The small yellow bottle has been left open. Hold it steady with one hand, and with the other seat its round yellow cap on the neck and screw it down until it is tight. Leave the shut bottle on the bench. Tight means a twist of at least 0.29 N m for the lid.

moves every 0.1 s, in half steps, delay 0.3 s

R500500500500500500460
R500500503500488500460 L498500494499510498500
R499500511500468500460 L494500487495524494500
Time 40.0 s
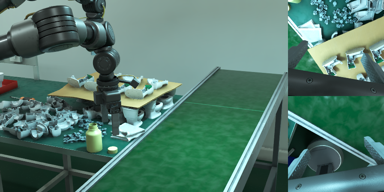C518 R471631562500600500535500406110e446543510 L450600680500600500465500594110e387525685

R498500520500446500460 L490502477493540488500
R497498525500426500500 L486504473490552485500
R497498528500414500500e500484528 L484506467492562481500
R498500530500408500500e499482531 L485508461493568478500
R498502530500406500500e499484534 L485512458494572477500
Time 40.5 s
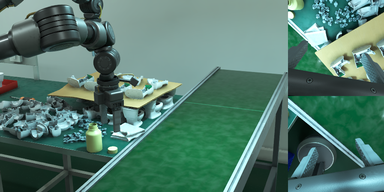C518 R471631565500600500563500422066e446542513 L449601676506600495488505599110e383524692

R499502531500404500500e499486534 L485516461495572474500
R498502532500404500500e499486534 L486518463498572471500
R498500532500404500500e498486532 L486520463501570469500
R498500532500402500500 L486522463502570468500
R498502530502404499500e501502527 L487524464504568466500e477514536
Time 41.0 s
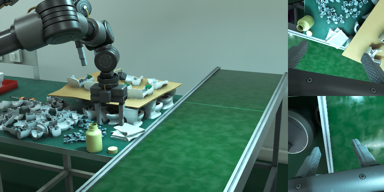C518 R471632573500600500600500490066e446538521 L445604667520597484547505588110e374525705

R498502530502404499500e503504526 L488524466505566465500
R498504530500404500500 L487526467509566463500
R499504531500404500500 L488528469512566460500
R498502532500404500500e501502530 L489528470513564459500
R498504532500402500500e501504527 L490528472515562458500
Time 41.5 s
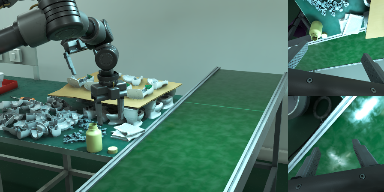C518 R470632580500600500575500566066e446538529 L442610658535589472586482548110e369528713

R498506530500402500500e498498532 L491528469516562456500
R498506530500404500500e500504528 L490530472519560457500
R498504530500404500500e498504527 L490532472521558453500
R496504531500404500500 L492530473523556451500
R499504531502404499500e498502530 L492532473524554450500
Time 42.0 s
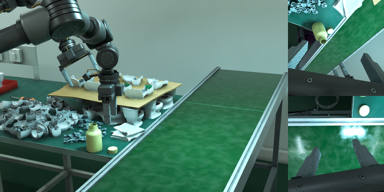C518 R470633588500600499504501600066e446537536 L440617651547579461585447496110e368536719

R498506532502404499500e500506528 L493532475526552449500
R498508530500404500500e498506527 L493532475527550448500
R498508530500404500500e500510528 L494532477529548446500
R498508530500404500500 L493532478531546445500
R498510530500404500500 L494534479531542445500
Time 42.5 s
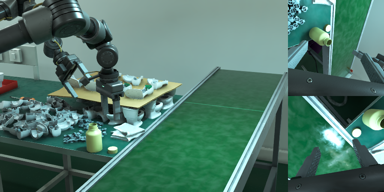C518 R469635595500600500431500572066e445539544 L438625644559566452545425452110e368549725

R500510528500404500500e497508528 L495534478532540444500e486600521
R498510530500404500500e499514524 L495534481534538443500e484602518
R498512527500404500500e500518523 L495534481536538439500e484598512
R498512530500402500500e495510529 L497534480537534437500
R498512527500404500500e495510527 L498534481537530437500
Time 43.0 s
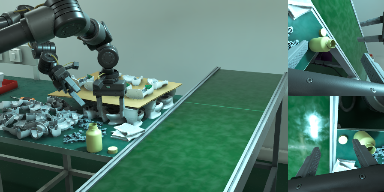C518 R469637602500600500400500500066e445541551 L437633639567550445489434426110e366570729

R498514527500406500500e494508528 L498534481537528440500
R499514524500410500500 L498532484537524443500
R499514521500420500500 L500528487531520450500
R498512517500432500500 L500524490526514456500
R498516517500454500500 L501524492518510471500
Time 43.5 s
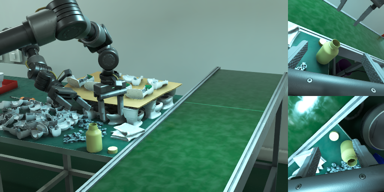C518 R468640609500600500431500428066e443543558 L436641635573532440445476420110e364590729

R498522520 L500528490509504485500
R498532520 L503534490503502495500
R499542518 L504542489
R500538513 L504534492e509522485
R499522506 L502518496e508508491
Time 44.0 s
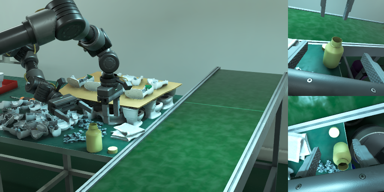C518 R468645614500600500459500409066e442545564 L436648633575524438437500423110e363601726

hold
hold
hold
R500518500 L509512493500500500490
R499540498 L519528485
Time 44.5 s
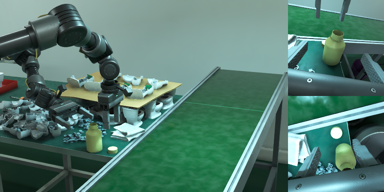C518 R468650615500600500458500409066e442549566 L437653631575524438436500423110e364603724

R498564497 L530540471
R500574497 L538544465
R499578498 L545540460
R500574500502500499486 L547534460500498500488
R498564501 L544524462
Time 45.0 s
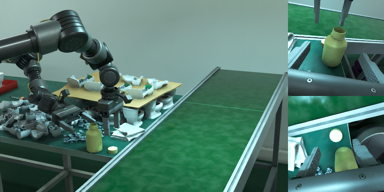C518 R468661615500600499458499409066e443557568 L442659627575524438436500423100e368609718

R500554500 L538518467501500502493
R499540498 L529510475
R499528498 L520506484500500500500e518500478
R500514500
L503502498
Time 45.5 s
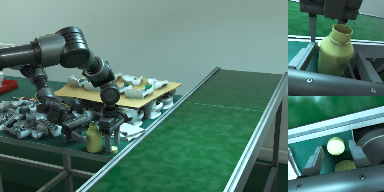C518 R468676615500600500458500409052e444568570 L452665618575524438436500423081e376614708

hold
R500498500500500500460 L499500498500500500460
R500498500500500500460 L500498500500500500460
R500500500500500500460 L500498500500500500460
R500500500500500500461
L500500500500500500460
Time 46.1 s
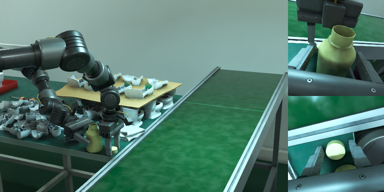C518 R468677615500600500458500409047e443570570 L453666617575524438437500423081e377614706

L500500500500500500490
L500500500500500500490
L500500500500500500490
L500500500500500500490
hold
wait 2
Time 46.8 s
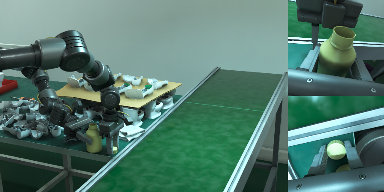C518 R468677615500600500458500409035e443570570 L453665617575524438437500423055e377614706

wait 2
R500480500e505490491
R500456500
R500430500
R497418500
R496412501500494500500
R492412503498486501500
R479412506498476501500
R464412513500468500500
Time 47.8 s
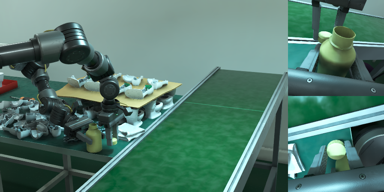C518 R467664615501600500459501409035e444558567 L453665617575524438437500423055e377614706

R445434518500466500500
R435462521500468503500
R435488521500472503500
R450500517500480500500
R469504509500488500500
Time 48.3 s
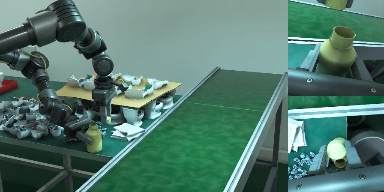C518 R459645618501600500480500402035e440543566 L453665617575524438437500423055e377614706

hold
hold
hold
R500502500
hold
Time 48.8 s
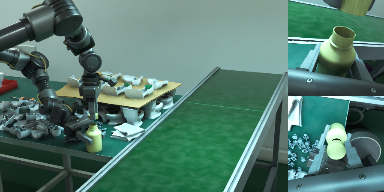C518 R451644621500600500492500400035e439541568 L453665617575524438437500423055e377614706

hold
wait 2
R497512502
R494522502
R494526502
R497522500
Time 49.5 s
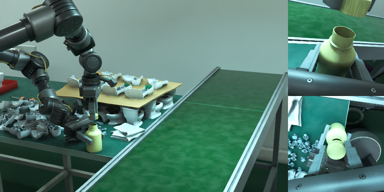C518 R451645621500600500492500400035e439542568 L453665617575524438437500423055e377614706

R499520498
R500518500
R501514502
R500512500
hold
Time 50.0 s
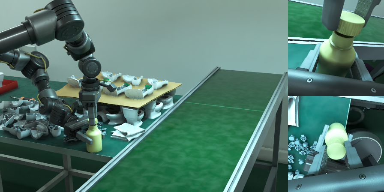C518 R450650621500600500492500400035e440546569 L453665617575524438437500423055e377614706

hold
R500500500
hold
hold
R500506500500508500500
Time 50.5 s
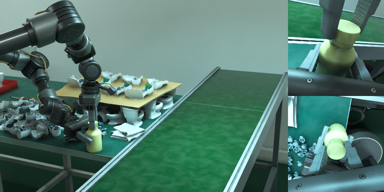C518 R450652621500600500492500400035e440547569 L453665617575524438437500423055e377614706

R500510500500520500500
R500510500500544500500
R500506500500568500500
R500506500500592500500
R501506502502606499500
R501506502502616499500
R501506502502622499500
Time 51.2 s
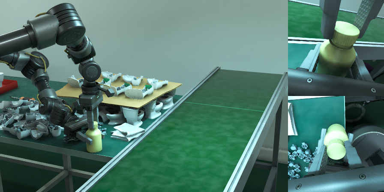C518 R450653621500600499460500408035e442550568 L453665617575524438436500423055e377614706

R501506502503622500500
R502506503502624499500
R504506502502624499500
R504506502502626499500e507526492
R504506502502624499500e503512495
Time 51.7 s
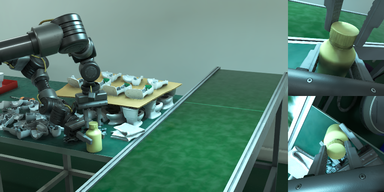C518 R449653620500600499402500481035e444558565 L453665617575524438437500423055e377613706

R504506502502624499500
R504506502500624497500e502506499
R506506501500626497500e502508499
R506506501500626497500e500498500
R506506501500624497500e500500500
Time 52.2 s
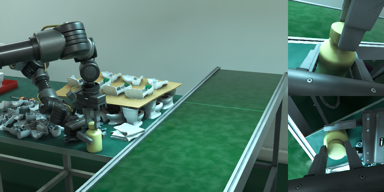C518 R449653620499600500433500574035e445562564 L453665617575524438437499423055e377613706

R507506499499626498500e498494501
R507506499499624498500
R507506499499624498500e500502500
R506506498499624498500e502506499
R506506498499626498500e500498500
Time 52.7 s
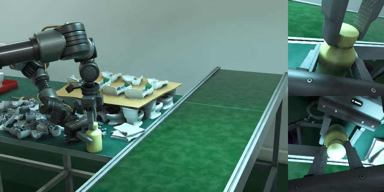C518 R449654621499600500530500595035e445561565 L454666617575525439437500423055e377613706

R505506496499624498500e502508499
R505506496499616498500e500500500
R505506496499604498500
R503506498500586500500e500502500
R502504496500566500500e498494501
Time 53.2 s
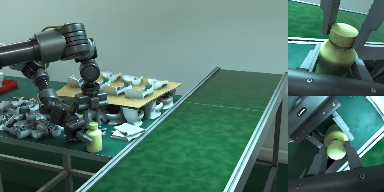C518 R449654621499600500597500524035e445562564 L453665617575524438436500423055e377613706

R502504496500540500500
R502504499499520498500
hold
hold
hold
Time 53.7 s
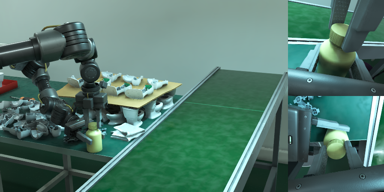C518 R449654621500600501596501473036e445561564 L453666617573524436435500424056e377613706

R502504499500506500531 L500500503500494500540
hold
hold
hold
hold
hold
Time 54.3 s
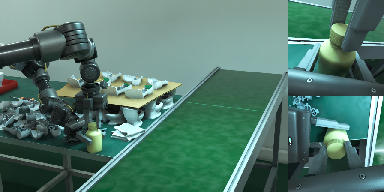C518 R449654621500600500596500471047e445561565 L453665617574524437435500424075e377614707

R500488500 L491498505
R500470500 L477492516
R502448499 L459484532
R500432497e494448492 L446474545
R502420496e488426492 L439466551
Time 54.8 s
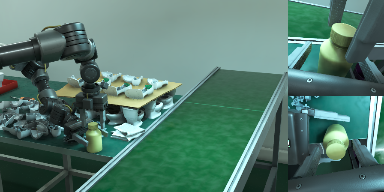C518 R450653621500600500595500470066e445560564 L452665618575524438437500423095e376614708

R507414492e486422488 L437456552
R512418486e488434484 L443452548
R516432482 L453454537
R513454484 L469464525
R508480491
